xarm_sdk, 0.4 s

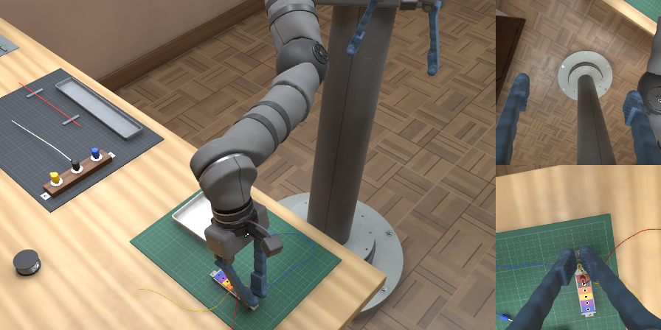R 721 -234 37, 21 20 -96, 76 -65 3, 6. L 416 -12 313, 0 0 -100, -35 -94 0, 124. Camera 1276 -225 879, -72 -3 -70, -5 100 1
right.set_servo_cartesian([721.4, -234.1, 36.9, 178.1, -16.6, 50.2])
right.set_gripper_position(41)
left.set_servo_cartesian([415.7, -12.0, 312.5, 179.9, 0.0, -20.8])
left.set_gripper_position(850)

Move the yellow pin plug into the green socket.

right.set_servo_cartesian([719.0, -237.3, 35.6, 178.1, -16.3, 50.1])
right.set_gripper_position(1)
left.set_servo_cartesian([415.6, -12.1, 312.6, 179.9, 0.0, -20.8])
